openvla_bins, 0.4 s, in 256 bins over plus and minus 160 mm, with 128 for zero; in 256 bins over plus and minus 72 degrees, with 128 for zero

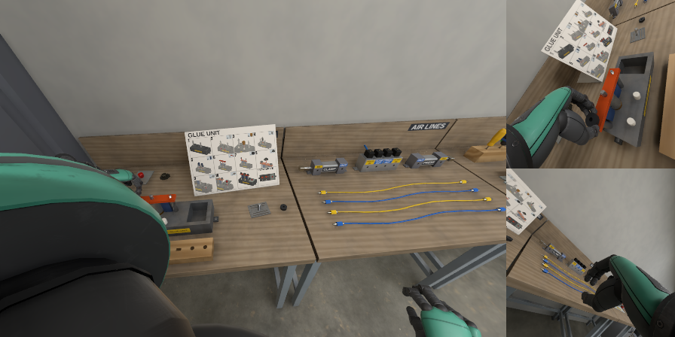R 345 293 400, 31 13 94, 11 -99 10, 19, tips 15 30 124, 24 64 125, 6 64 125, -10 40 66, -22 39 59. L -437 100 665, -1 77 63, -60 50 -62, 20, tips 13 -27 124, 23 -61 125, 6 -64 124, -10 -43 56, -22 -41 51. Base. Head 34 40. Camera 667, 0 -77 -64

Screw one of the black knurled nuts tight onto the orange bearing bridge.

128 128 128 128 128 128 52 128 128 128 128 128 128 128 128 128 128 128 128 128 128 128 128 124 125 129 157 151 15 128 128 128 129 127 128 128 128 128 128 128 128 128 128 128 128 128 128 128 128
